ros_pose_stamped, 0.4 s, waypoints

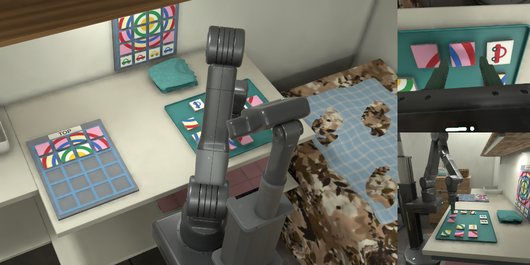R 355 -266 54, 0 1 -100, -5 100 1, 53. Base. Camera -678 526 1473, 57 -37 -74, -47 -88 7
pose: {position: {x: 0.3553, y: -0.2661, z: 0.0541}, orientation: {x: -0.027, y: 1.000, z: 0.004, w: 0.002}}
gripper: {position: 0.0525}
base: {forward: 0.0000, left: 0.0000, turn_left: 0.000}

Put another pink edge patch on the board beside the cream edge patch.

pose: {position: {x: 0.3548, y: -0.2699, z: 0.0444}, orientation: {x: -0.027, y: 1.000, z: 0.001, w: 0.001}}
base: {forward: 0.0002, left: 0.0006, turn_left: 0.000}
